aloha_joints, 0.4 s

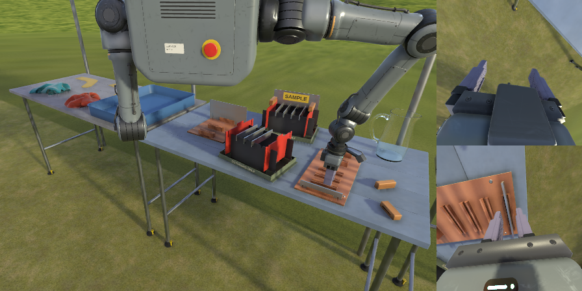R joints 62 90 -131 114 -22 -22 32, 141 -470 978, 0 1 -100, -92 40 0, 30. L joints -10 -3 27 113 10 -102 -37, 321 419 1043, 0 0 -100, 0 -100 0, 94. Torso joints 701. Base. Camera -778 -194 1592, 87 15 -48, 17 -98 0
[-0.177, -0.047, 0.472, 1.965, 0.178, -1.789, -0.647, 1.00, 1.074, 1.571, -2.288, 1.984, -0.386, -0.381, 0.561, 0.32, 0.701, 0.000, 0.000, 0.000]

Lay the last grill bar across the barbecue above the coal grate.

[-0.177, -0.047, 0.473, 1.964, 0.178, -1.789, -0.648, 1.00, 1.066, 1.558, -2.291, 1.975, -0.374, -0.379, 0.571, 0.32, 0.701, 0.000, 0.000, 0.000]
